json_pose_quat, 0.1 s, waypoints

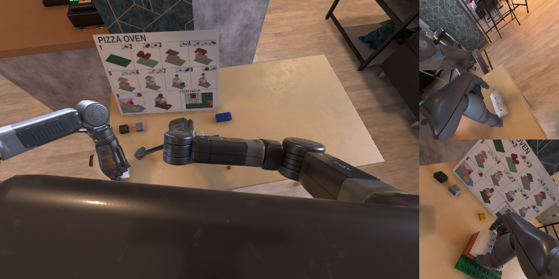R 306 128 86, 4 -8 -100, 95 31 1, 40, tips 16 6 124, 13 77 125, 6 45 63, -10 43 56, -22 42 51. L 195 341 47, 0 0 -100, 95 32 0, 53, tips 15 0 126, 15 -91 127, 6 -43 74, -10 -40 66, -21 -39 59. Base. Head 5 66. Camera 53 8 693, 40 3 -92, 9 -100 0
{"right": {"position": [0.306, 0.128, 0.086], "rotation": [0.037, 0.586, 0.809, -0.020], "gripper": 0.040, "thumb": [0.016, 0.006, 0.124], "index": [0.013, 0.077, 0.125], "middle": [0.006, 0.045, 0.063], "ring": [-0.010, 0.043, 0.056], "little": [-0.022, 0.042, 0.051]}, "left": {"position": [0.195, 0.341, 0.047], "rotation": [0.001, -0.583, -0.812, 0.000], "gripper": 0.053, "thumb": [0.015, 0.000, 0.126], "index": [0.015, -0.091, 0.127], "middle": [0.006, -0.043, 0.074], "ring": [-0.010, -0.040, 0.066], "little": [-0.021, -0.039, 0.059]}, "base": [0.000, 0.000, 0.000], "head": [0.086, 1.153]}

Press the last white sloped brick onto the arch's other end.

{"right": {"position": [0.305, 0.125, 0.080], "rotation": [0.037, 0.588, 0.808, -0.020], "gripper": 0.025, "thumb": [0.019, 0.045, 0.117], "index": [0.020, 0.042, 0.114], "ring": [-0.010, 0.043, 0.055], "little": [-0.021, 0.041, 0.051]}, "left": {"position": [0.194, 0.342, 0.038], "rotation": [0.002, -0.586, -0.810, -0.001], "gripper": 0.049, "thumb": [0.015, -0.004, 0.125], "index": [0.015, -0.091, 0.125], "little": [-0.021, -0.040, 0.058]}, "head": [0.097, 1.144]}
